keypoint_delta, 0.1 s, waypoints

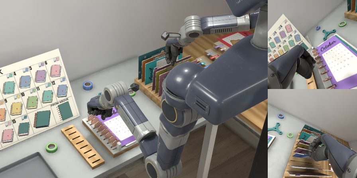R 189 1037 1499, -3 99 -11, -35 9 93, 4, tips 15 38 124, 24 56 125, 6 56 125, -10 41 66, -21 39 60. L -85 1141 1256, 0 100 -1, 59 -1 -81, 0, tips 21 -44 80, 18 -47 124, 6 -44 75, -10 -40 66, -22 -38 60. Base. Camera 2049, 2 62 78, 100 -3 0

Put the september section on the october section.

R538506513489504550487495539t500500500i500500501m501500501r500501499l500500500 L500500499500501501500501501t500500500i500499501m500500500r500500500l500499500 B500501500
